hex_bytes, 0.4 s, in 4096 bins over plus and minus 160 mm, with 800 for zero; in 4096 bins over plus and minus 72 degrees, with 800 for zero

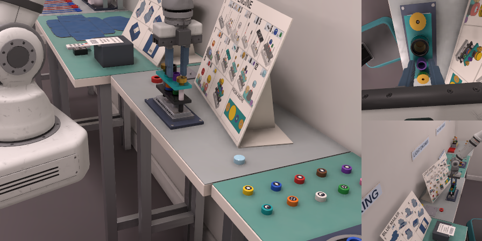R -1 360 1055, 0 100 1, 92 0 40, 26. Base. Camera 481, 1 42 91, 100 -2 0

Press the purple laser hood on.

80B7FC77E7FA7F4800C42800800800
